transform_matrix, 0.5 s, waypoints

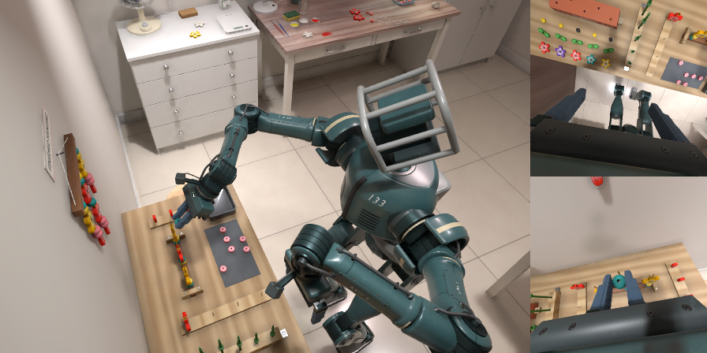R 612 -173 255, 71 -1 -71, -2 -100 -1, 22. L 416 206 369, 0 0 -100, 0 -100 0, 110. Base. Camera 633 484 1165, -27 -59 -76, -91 40 0
right matrix: 0.705 -0.019 0.709 0.612 -0.018 -1.000 -0.008 -0.173 0.709 -0.007 -0.705 0.255; gripper: 0.022
left matrix: 1.000 0.002 -0.002 0.416 0.002 -1.000 0.001 0.206 -0.002 -0.001 -1.000 0.369; gripper: 0.110
base: 0.000 0.000 0.000

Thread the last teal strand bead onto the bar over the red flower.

right matrix: 0.707 -0.017 0.707 0.636 -0.017 -1.000 -0.006 -0.174 0.707 -0.008 -0.707 0.247; gripper: 0.016
left matrix: 1.000 0.002 0.001 0.415 0.002 -1.000 -0.001 0.207 0.001 0.001 -1.000 0.369
base: -0.001 0.001 0.000
